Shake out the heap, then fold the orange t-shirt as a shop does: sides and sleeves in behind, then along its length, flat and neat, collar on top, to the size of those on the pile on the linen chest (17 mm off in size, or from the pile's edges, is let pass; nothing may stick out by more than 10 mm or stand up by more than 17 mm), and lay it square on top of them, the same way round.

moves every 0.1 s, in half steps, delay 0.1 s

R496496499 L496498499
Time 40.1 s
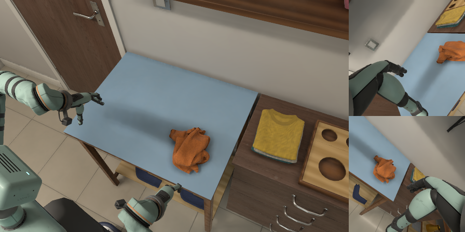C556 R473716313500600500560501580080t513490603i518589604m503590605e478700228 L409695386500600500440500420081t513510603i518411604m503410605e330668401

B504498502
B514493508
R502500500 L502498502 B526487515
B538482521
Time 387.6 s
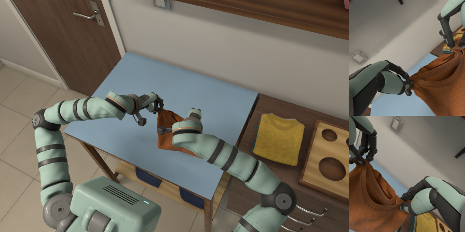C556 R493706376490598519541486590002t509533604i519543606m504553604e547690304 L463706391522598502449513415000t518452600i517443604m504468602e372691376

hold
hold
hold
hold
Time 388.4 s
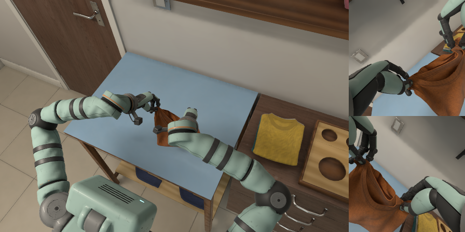C556 R492706376490598520541486590002t509533604i519543606m504553604e546689305 L462706391522598502449513415000t518452600i517443604m504468602e370691376

hold
hold
hold
hold
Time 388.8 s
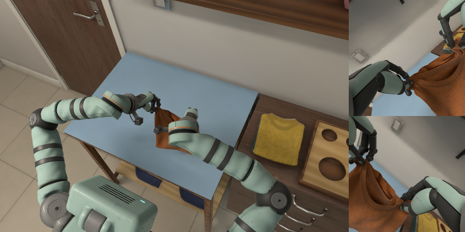C556 R492706376490598520541486590002t509533604i519543606m504553604e546689305 L462706391522598502449513415000t518452600i517443604m504468602e370691376

hold
hold
hold
hold
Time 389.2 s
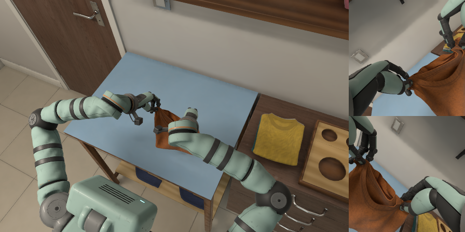C556 R492706376490598520541486590002t509533604i519543606m504553604e546689305 L462706391522598502449513415000t518452600i517443604m504468602e370691376

R503498504 L503498504
R511500512 L509500511
R514502516502500498500 L514502518502500498500
R515502520 L517502522
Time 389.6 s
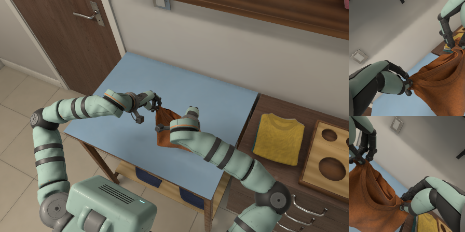C556 R494707378490597520541486590002t509533604i519543606m504553604e546691305 L464707394522598503449514415000t518452600i517443604m504468602e372693377

R519504525 L519504525502500498500
R522506529504500499500 L521506527
R524508531 L524508531504498499500
R526508534504500499500 L525510536
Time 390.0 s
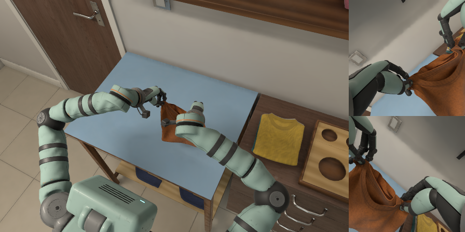C556 R498708384491597522541484590002t509533604i519543606m504553604e546694306 L468708400523597504449515415000t518452600i517443604m504468602e375695378

R527510538 L529512538504500497500
R531512542504500499500m500492497 L531512542504500497500
R532516545504500499500 L530516544504498499500t497494497i500509498m500501500
R534518545504500499500 L532518545504500499500t498491494i500511497m500502499
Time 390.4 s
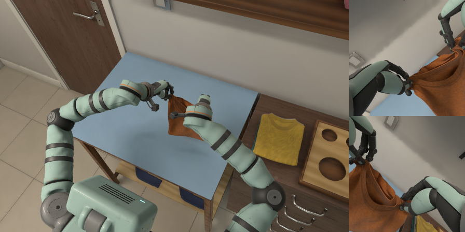C556 R505712394492597523541482589002t509534604i519543606m504553604e545698309 L475712410524597506450518415000t518452600i517443604m504468602e381699380

R536520547504500499500 L536518549504500497500t498488492i500513496m500503498
R537520551506500499500 L539520552504500497500t499485489i500516494m500504497
R537522551506500499500 L537522551504500497500t500482487i499518493m501504497
R536524549504500499500 L536524549t500481486i499519493m501504497
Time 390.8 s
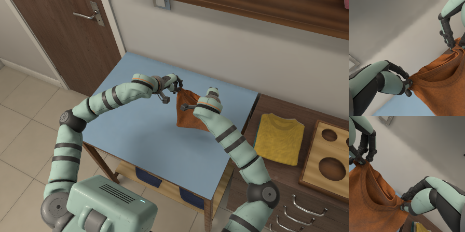C556 R513717406492596526541479589001t509534604i519543606m504553604e543704311 L483717421525596508450520416000t518452599i518444604m504470600e390703381

R529526540504500497500 L529526540504498499500
R521530527 L521528527506498497500
R509534509504500499500 L509534509
R497538494 L499540494t500484489i500517494m500501500
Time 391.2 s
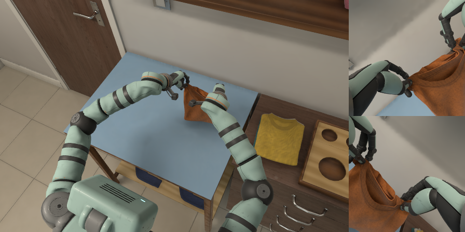C556 R519724414494596528540477589001t509534604i519543606m504553604e539708314 L489724430527596511451523416000t517451599i517444604m505472599e397708382

R489544478 L491542479502500498500t499490494i500512496m500498501
R484544466502500500500 L484544468t497497499i500507499m499496503
R482538457504500499500 L479540459502500498500t497498499i500506499
R476532454504500499500 L476532454504500499500m499497502
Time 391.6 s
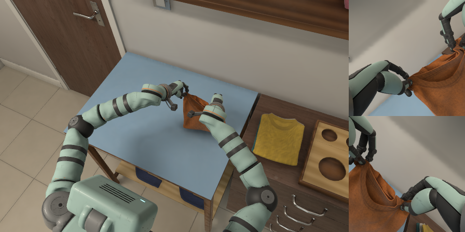C556 R516734409494595530540475588001t508534604i519542606m504554604e543715311 L486734425528595512451525416000t517452600i517444605m505470601e393714382

R474526450504500499500 L474526450504500499500t498495497i500508497m500499500
R473524446504500499500 L473524446504500497500t498492495i500510496m500501499
R473524446504500499500 L473524446504502497500t499489493i500512496m500502498
R475524448504500499500 L473524448504502499500t499486491i499514495m500505497
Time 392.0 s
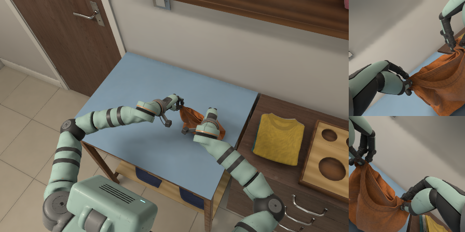C556 R510742397496594534540470587001t508534604i519542606m504554604e550722305 L480742413530594517452530418000t517452599i518444604m504467602e381720381

R474528450504500497500e512518483 L474526450504500499500t500483489i499517494
R476530452504500497500 L476530452506500497500t500481486i499519493m501506496
R476532452506500497500 L476534454506500497500t500483489i500517494m501504498
R476534454506500497500 L478534455504500497500t499490494i500512496m501500500e477522491
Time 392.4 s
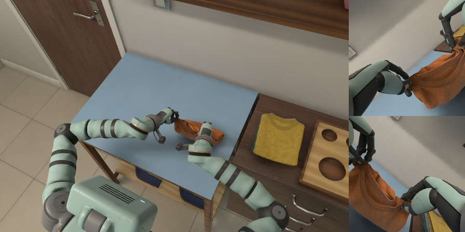C556 R506748388498592538539466585001t508534604i519542606m504554604e552725302 L475748404532592521452535419000t516451599i517444604m504471600e376723380

R478536457506500497500 L478534455506500497500t498497498i501507498m500497502e479522491
R478536457506498497500 L478536457506500497500t498498499i500506498m499496502
R478536457506498497500 L478538457506500497500
R480538457506500497500 L479538459506500497500
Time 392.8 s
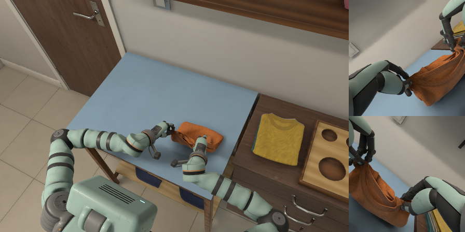C556 R500757378501590544538459583001t508535603i519542606m504554604e553735297 L470757394535590526454541421000t517451599i517444604m504469601e370731377

R479538459 L481538459504500497500
R479538461504500499500e496532487 L481538461504500497500
R483538463506500497500e496530487 L481538463506500497500
R484536466504500497500e494532487 L482536465
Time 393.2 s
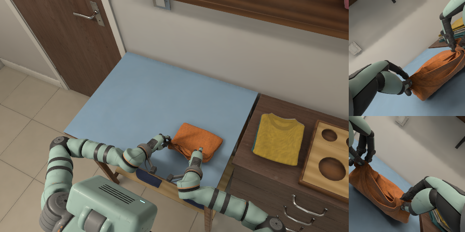C556 R496766370503588548537455581000t508535603i519542605m504554604e552743294 L466766385538588530455545423000t516451599i517444604m504468602e366739373

R484532470502500498500t510533480e494528487 L486530470504500499500
R485526474 L487528474
R489522476 L489524476
R491520479 L490520481
